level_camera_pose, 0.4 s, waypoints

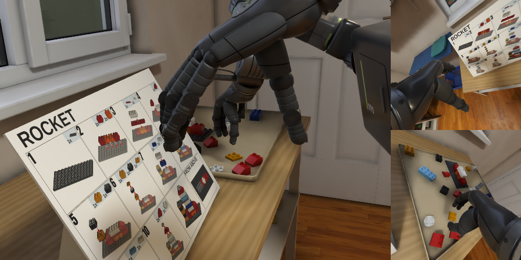R 68 326 912, -1 100 0, -36 -1 93, 43, tips 15 18 124, 24 75 125, 7 76 125, -10 40 66, -21 39 59. L 36 128 364, 0 100 0, 100 0 -10, 96, tips 15 12 123, 21 -106 124, 4 -106 125, -13 -107 122, -28 -104 102. Base. Camera 406, -1 32 95, 100 3 0
R517582478499600500464499593043t500500500i500500500m500500500r500500500l500500500 L509532341500600500600500490096t500500500i500500500m500500500r500500500l500500500 B500500500

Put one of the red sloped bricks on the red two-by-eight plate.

R524586463499600500452500587044t500499500l500500499
